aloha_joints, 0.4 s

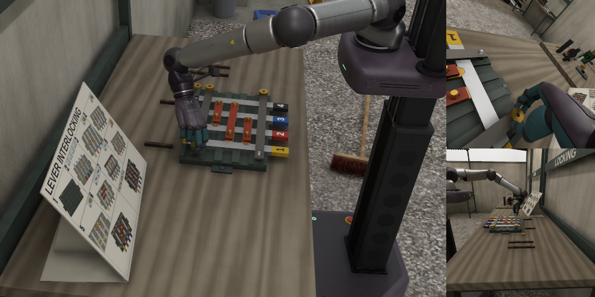R joints -39 86 -57 65 -85 -90 37, 564 208 60, 1 0 -100, -43 90 0, 20, tips 14 29 124, 24 65 125, 6 63 125, -10 43 56, -22 42 51. Torso joints 844. Base. Camera 512 1410 951, -2 -80 -60, -100 -2 5
[-0.675, 1.501, -0.986, 1.138, -1.476, -1.571, 0.654, 0.21, 0.014, 0.029, 0.124, 0.024, 0.065, 0.125, 0.006, 0.063, 0.125, -0.010, 0.043, 0.056, -0.022, 0.042, 0.051, 0.844, 0.000, 0.000, 0.000]

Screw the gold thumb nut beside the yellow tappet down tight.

[-0.851, 1.353, -0.897, 1.613, -1.056, -1.083, 1.087, 0.06, 0.018, 0.052, 0.117, 0.022, 0.054, 0.121, 0.005, 0.054, 0.121, -0.010, 0.043, 0.056, -0.022, 0.042, 0.051, 0.844, 0.000, 0.000, 0.000]
